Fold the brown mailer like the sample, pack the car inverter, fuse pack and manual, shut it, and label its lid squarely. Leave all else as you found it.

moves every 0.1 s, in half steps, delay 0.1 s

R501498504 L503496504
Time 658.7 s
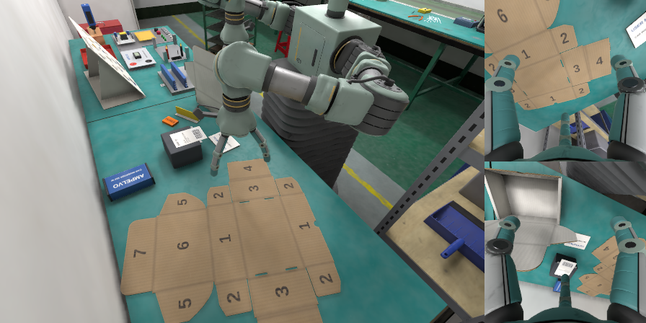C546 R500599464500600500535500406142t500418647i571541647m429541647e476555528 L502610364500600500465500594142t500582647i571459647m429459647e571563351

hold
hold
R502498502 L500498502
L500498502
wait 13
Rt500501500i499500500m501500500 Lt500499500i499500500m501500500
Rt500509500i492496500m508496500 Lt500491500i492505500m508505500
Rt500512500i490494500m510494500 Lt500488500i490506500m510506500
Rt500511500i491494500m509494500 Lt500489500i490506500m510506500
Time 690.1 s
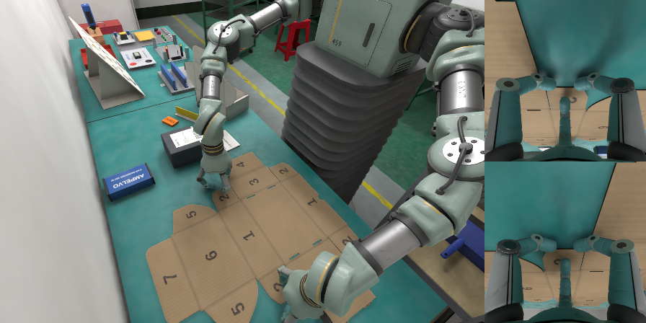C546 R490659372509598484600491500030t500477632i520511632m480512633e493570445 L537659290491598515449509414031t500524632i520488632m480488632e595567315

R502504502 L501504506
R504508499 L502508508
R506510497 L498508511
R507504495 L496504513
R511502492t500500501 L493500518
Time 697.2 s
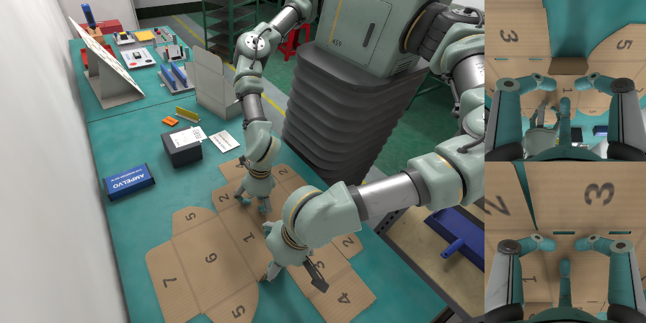C546 R519659357500600500600500500031t500477633i520512634m480512633e513569421 L527637307491599515450508414031t500524632i520489632m480488632e596550312

hold
hold
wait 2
R500498502 L498500502
hold
hold
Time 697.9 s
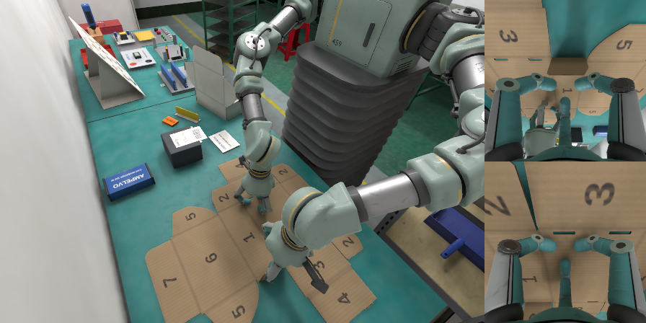C546 R518659357500600499600500500030t500477633i520511633m480512633e513569421 L527638307491598515450509414031t500524632i520489632m480488632e596550313

R500498502
hold
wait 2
R465482499493500497500 L505496536493514497500t500507500i506496500m494497500
R426470494486500492500 L507496568487528496500t500508500i508495500m493496500
R391456493482500489500 L508496594482540493500
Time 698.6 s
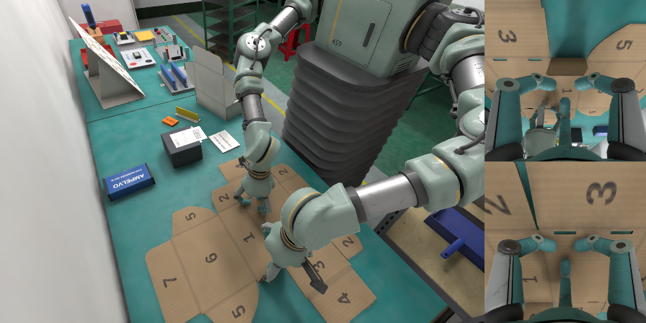C546 R516658356501600498600499500030t500477633i520511633m480512633e511568423 L527638309492599514447508415038t500528632i523487632m477487632e595549313

R386456500477500486500 L508496604480544494500
R401462527475500485500 L508496604480544494500
R422472558470500483500 L509502600482544493500
R439482583468500482500 L506532584487542494500
R449490592468500482500 L503568567493536497500
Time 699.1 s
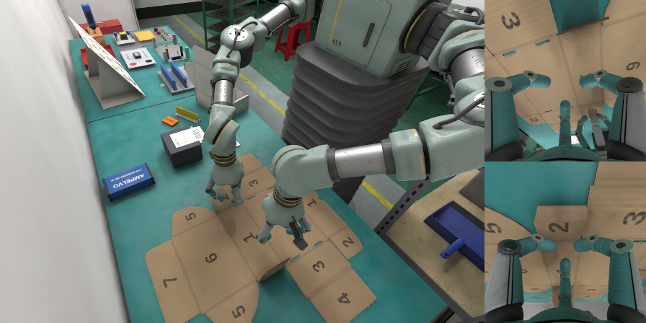C546 R496651359511598482599489501030t500477633i520511633m480512633e496567439 L529638328499600502424500435048t500532632i528484632m473484632e589544315

R462522575473500485500 L502600542498526498500
R477554547482500491500 L500612522
R495560517491500496500 L501592506
R506542497 L502564502500502502500
R518516476 L502536500
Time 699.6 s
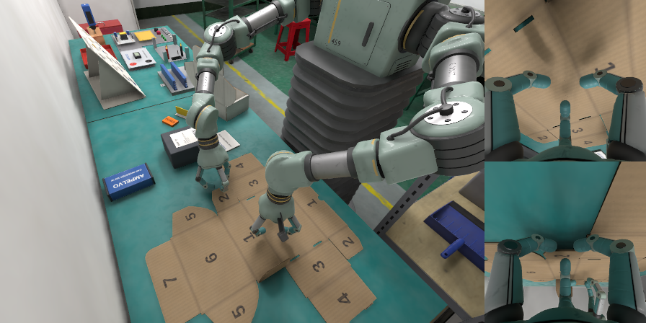C546 R490658370519593467598481504030t500477633i520511633m480512633e491576453 L529657335501600500416501446048t500532632i528484632m473484632e583557319

R525500462 L502524502
R528478464495500497500 L503520504
R519460472491500494500 L503524504t500500501i499501502
R513444475 Lm499500502
R517442470
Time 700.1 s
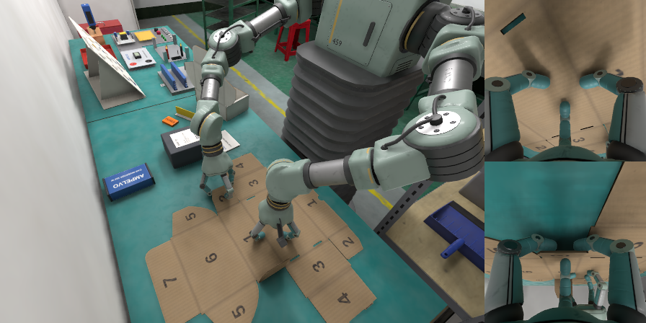C546 R494655364521591465598479504030t500477633i520511633m480512632e492575449 L529660335499600500416499446048t500532631i529483631m473484631e583559319

R523448459498500498500 Lm499500503
R531454449 Lt500501502i499501503
R535470440 Li499501504m498501504
R538482435 Lt500501503
R538506435 Lt500502503i500500505
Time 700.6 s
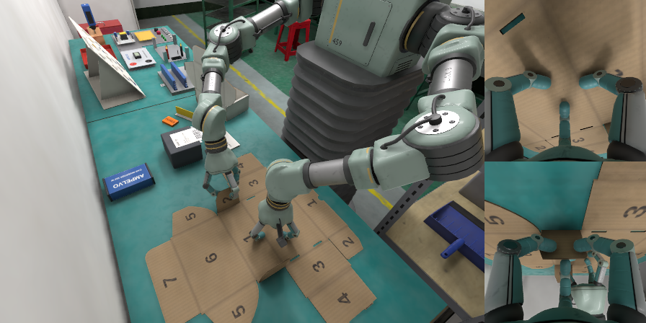C546 R499646355522590463597478505030t500477633i520511633m480512632e496571441 L528660335499600500416499446047t500531631i527485631m473483631e583559319

R535526440 Li501499505m497501505
R531540449 Lt500502503i502499505
R525546461
R519546472 Li503498505m496501505
R513542481 Lt500503503
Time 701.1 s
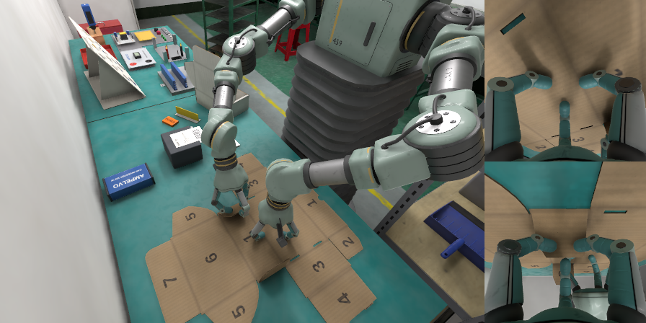C546 R506652344522590463597478505030t500477633i520511633m480512632e508577429 L528660335499600500416499446046t500531632i526485632m473483632e583559319

R506530489 Li504498505m496502505
R502514498500500502500 Li504497505m495502505
R494478509507500505500
R487450525514500509500 Lt500503502i505497505
R477426537521500512500t500499501 Li505496505m494501504
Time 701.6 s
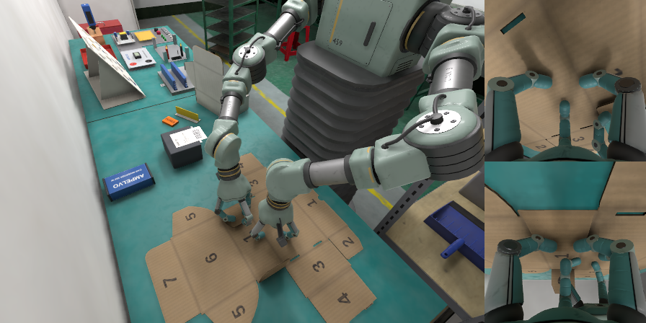C546 R507655342521591465598479505030t500477632i520511632m480512632e510576427 L528660335499600500416499446046t500531633i526485632m474484632e583559319

R472418546525500515500
R471420550527500515500 Li506496505
R471424550527500515500 Lt500504502i506495505m493502505
R479448539520500510500
R488470523 Li507495506m492502505
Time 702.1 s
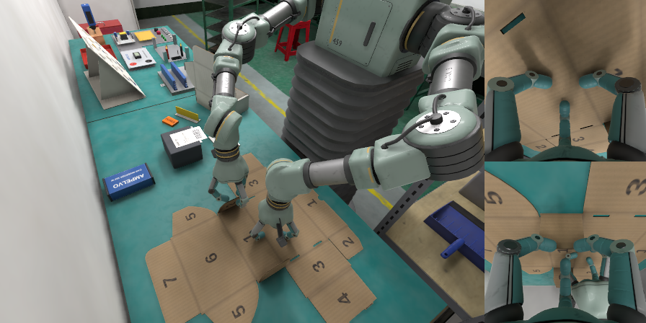C546 R501640352511598481599490502030t500477633i520511633m480512632e502560429 L528660335499600500416499446046t500531633i526485632m474484632e583559319

hold
Li507494506
Li508494506m491502505
Li508493506
Lt500504502
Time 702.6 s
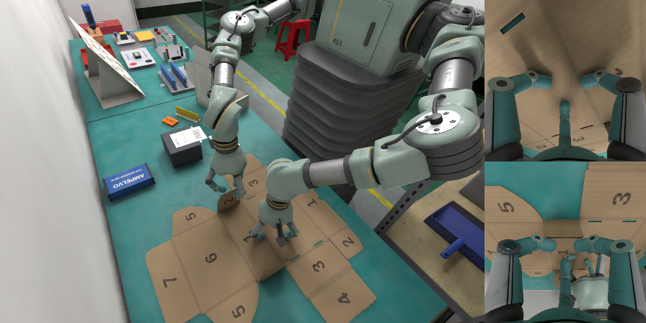C546 R500638353509598484600491501030t500477633i520511633m480512632e502559429 L528660335499600500415500447046t500532633i526485632m474484632e583559319

Li509493506m490502505
R498500498
R497502496 Lt500503502i509492506m489501505
L504526501i510492506
hold
Li510492506
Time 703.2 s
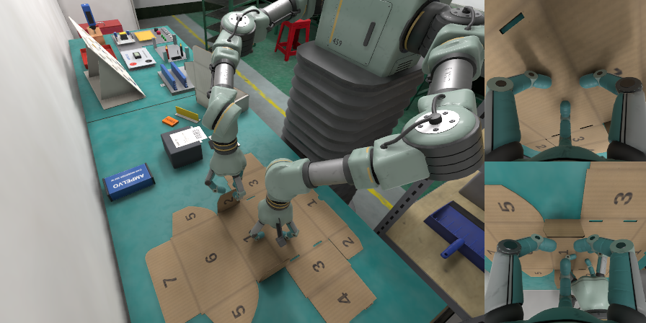C546 R500638353509598484600491502030t500477633i520511633m480512632e503559429 L528660335499600500415500447048t500532633i527484632m472484632e583559319

R500498502 Lt500502502
hold
R518500509502496502500 Li510493506m491500505
R551502523506488501500
R587506536513480502500 Lt500502502
R606506544515476501500 Lm493499505
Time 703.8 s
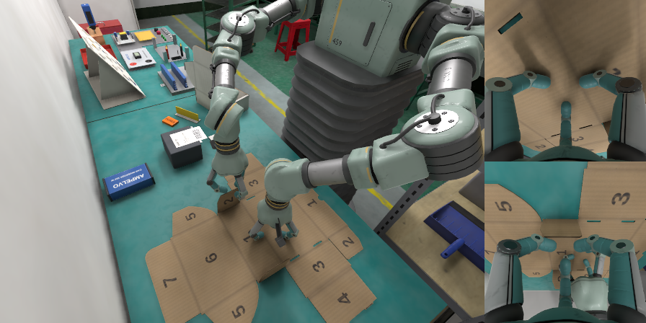C546 R504638355510599486599491505030t500477633i520511633m480512632e501558430 L528660335499600500415500447049t500532633i528483632m470485632e583559319

R615508547515474503500 Li510494506
R617510548515472503500 Lm494498505
R619512546511472506500 Lm495498505
R620516542508472509500 Lt500501501
R621522537505474513500 Lt500501502m496498506
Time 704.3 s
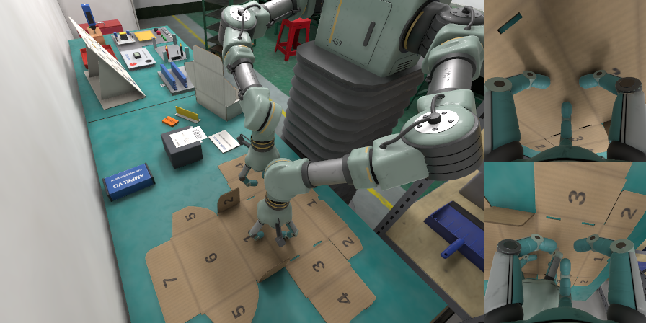C546 R527641364508600497597493523030t500477633i520511633m480512632e503555427 L528660335499600500415499447049t500531633i528483632m470485632e583559319

R623528533501474516500
R622532529498474519500 Li509495506m496497505
R621536527494474522500 Lm496497505
R621536525492474522500e565540455
R621538525490474522500e569556458 Li509496506m497497505
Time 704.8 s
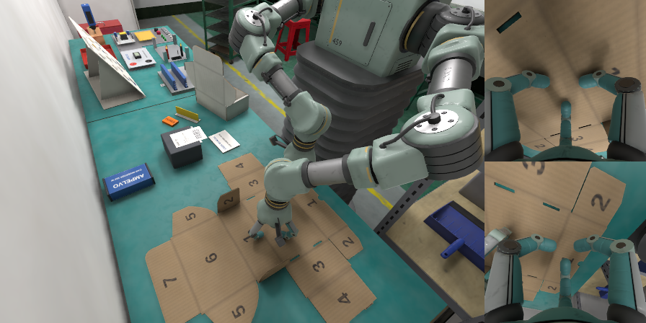C546 R552647371495600497591506540030t500477633i520511633m480512632e515556417 L527659335499600500416499447049t500531633i529483632m471485633e583559319

R604538520491480518500e563568469
R568538513492486514500e546560483 Li508496506
R530538506
R507538503498498502500 Li508497506m498496504
R498536500
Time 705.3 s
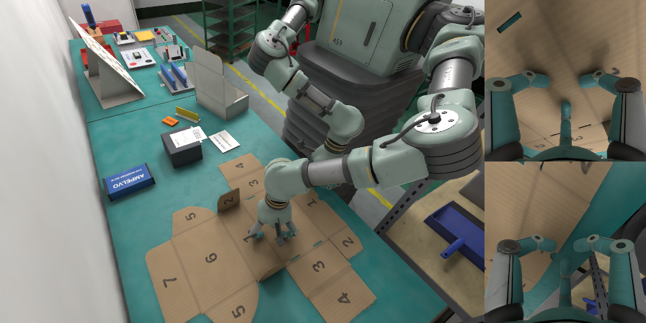C546 R568655374485598491585517550030t500477633i520511633m480512632e523568414 L527659335499600500416499446049t500531633i529483633m471485633e582559320

R498530498
R493522497
R491512496 Li507498506m499496504
R487504494
R484502491 Lm499495504
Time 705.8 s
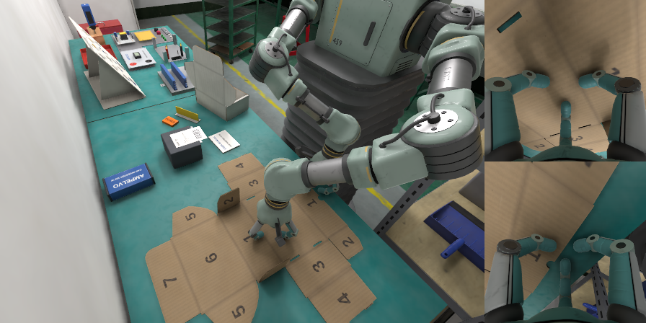C546 R567660374485599491585517550030t500477633i519511632m480512632e524571414 L527659335499600500416499446049t500531633i529483633m471485633e582559320

R482502491
R486500492 Lm500495504
R489496496i501500501m499499501 Li506499506
R491490496
R489482496498500502500i502498501
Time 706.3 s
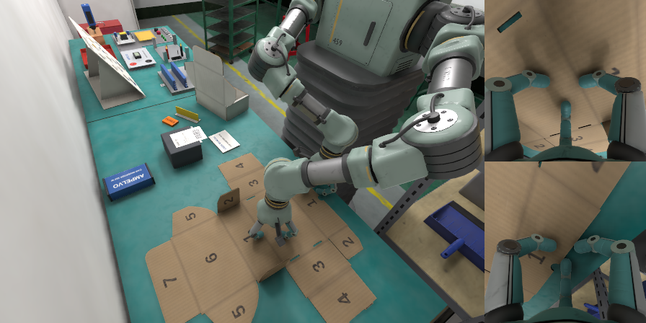C546 R565660372486599491585517550031t500477633i519513632m481513633e523570415 L527659335499600500416499446049t500531633i529483633m471485633e582559320

R489470494495500507500 Lm501494503
R484460493492500514500m499496500
R480450490488500521500i501496500
R473448487487502525500i501495499m499494499 Li505500505
R468448482485502525500i501494499e508456486
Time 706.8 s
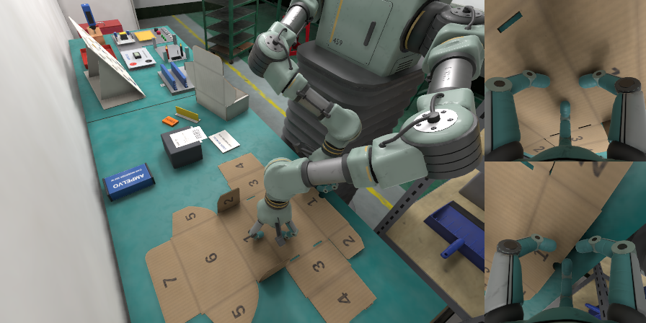C546 R564653372479597487583525549034t500476633i520516634m480515634e524564412 L528659335499600500416499446049t500531633i529483633m472483633e582559320

R461454479486502523500i501493499e501470494
R459460477489500518500i500492499m500492499
R473474489492502514500i500491499 Lm499497503
R507492513497502505500i500491500m499491499e500514502
R533516532e503550507 Li505499505m499498503
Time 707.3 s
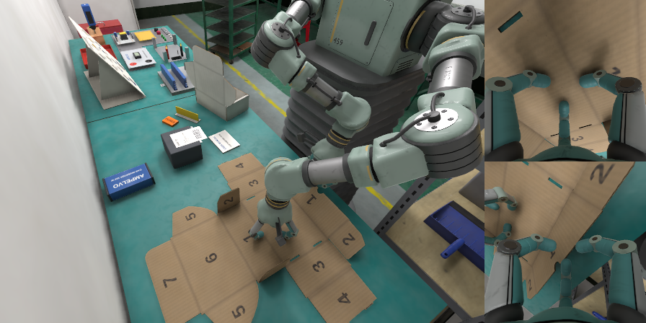C546 R559645369467592480579539546030t500476633i521511632m480509632e524559411 L528659335499600500416499446049t500532633i529484633m473482633e582559320

R547538542i499501500m500502500e510574510 L510528500m498499503
R536556536i499504501m501505501e514576511 Li504500505m498500503
R517568525499500504500e518572511 Lm498500502
R503564514i500502500 Lm498500502
R493544503 Lm498501502
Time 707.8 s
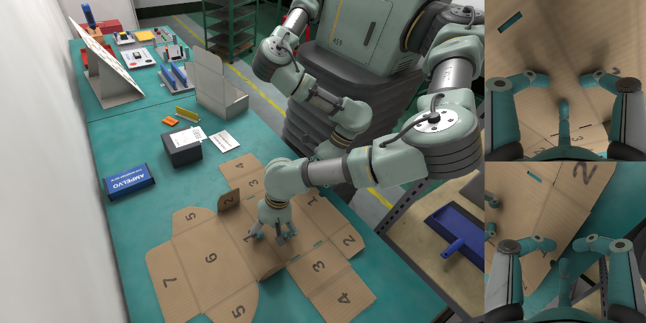C546 R565654376466592480580539546030t500477633i520510633m480511633e527573413 L528659335499600500415499447049t500532633i528484633m473482633e582559320

R480520492
R468504484i500501500 Lt500500501
R466498482 Lm497502502
R475498487 Li504500504
R486498492
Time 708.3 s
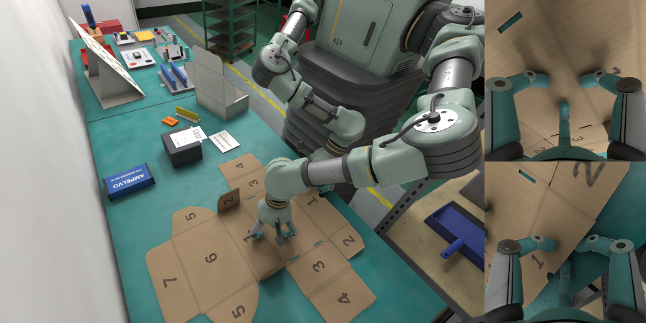C546 R561658374465592480579540546030t500477633i520512633m480511633e525575415 L528660335499600500415499447049t500532633i528484633m473482632e582559320

R495498497498498500500 Lt500499502m497503503
Li504500505
hold
R498496500
R492486502 Lt500499501m497503502
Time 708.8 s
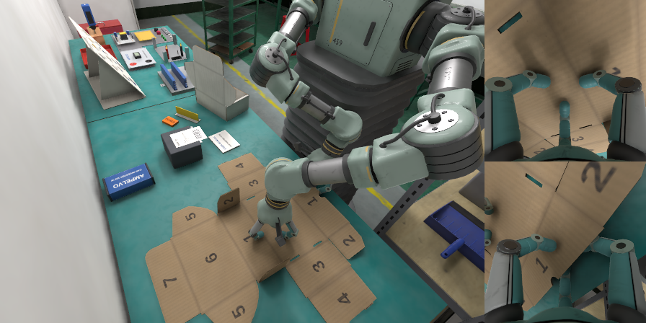C546 R560658373465591479579541546030t500477633i520512633m480512633e525574415 L528660335499600500415499447048t500531633i528484632m472483633e583559319

R484474503498500502500
R474458501
R467448498 Li504500505
R454442495
R444442493m501499499 Lm498501503
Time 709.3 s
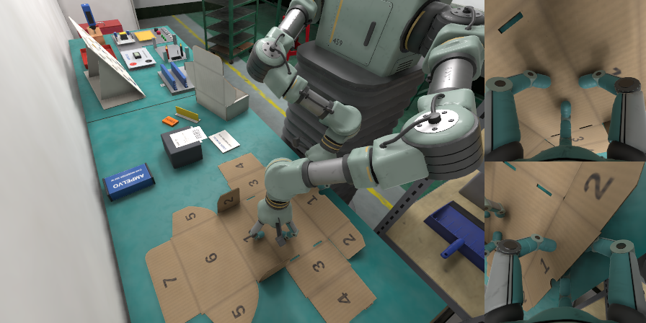C546 R556652373465591478578542546031t500477633i519513633m479513634e520568416 L528660335499600500415499447047t500531633i528484632m472485632e582559320

R430450485i501498500
R419460479i502497500m502497498 Lm498500503
R413478470
R410494465i502496500m502496498 Lm499500503
R419514463i502496499m502496498
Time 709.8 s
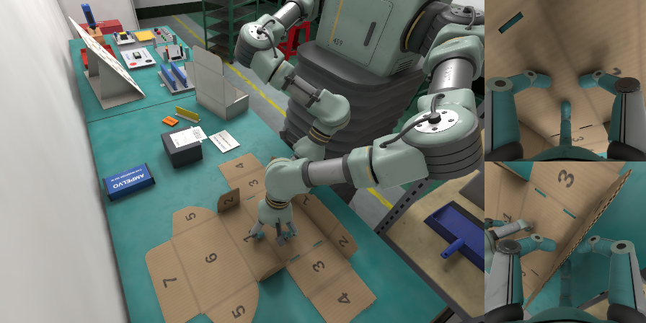C546 R542644369465591478578541546032t500476633i519513633m479513633e511562421 L528660335499600500415499447047t500530633i528484632m472485632e582559320

R430530467i502496499 Lm499499503
R446540472i501496499m502498499 Lt500501501
R455544478m501499500
R469532486
R478522490i501497502m500501502 Li505499505
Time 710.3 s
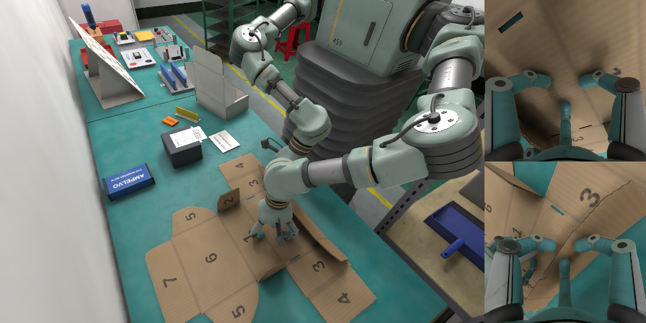C546 R531649363465591478579541546030t500476633i521511630m481510630e510567424 L528660335499600500416499446047t500531633i528484632m472485632e582559320

Ri500497503m499501503 L506520501m499498503
Ri500497504 L506514501
Rm498501504 L506506501i505497505m499497503
Ri500497504m498502504 L506494499m499496503
Ri499497505 L506460499e505464493
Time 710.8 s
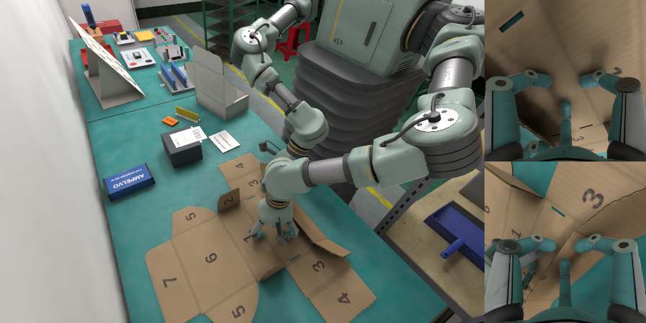C546 R531650363465591479579541546030t500476633i521512630m482510630e510567424 L528659335500600500415500447047t500531634i528485633m472486633e582559319

Rm497502505 L506420499e515438485
Ri500499505 L502384498t500500499i501498500m500500499e519414482
Ri501501505m496503505 L503374495500496502500i497501497m501501498e527420482
L500402469499486504500t500501499i496501496m501502498
Ri502503504m496504504 L494440440498472509500t500501500i497501497
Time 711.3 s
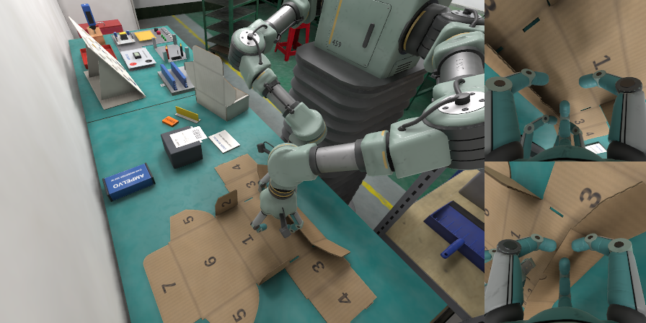C546 R529650362465591478579542546028t500477633i519508633m481510633e509567424 L529642334499600500416499446050t500531633i530483635m472483634e587545316

Rm496504503 L494480416496464511500t500501501
Ri503504503 L492496406496460513500
L491502404494458513500t500499500
Ri503505503m495505503 L491504404495458515500t500499499
L491504404495458515500
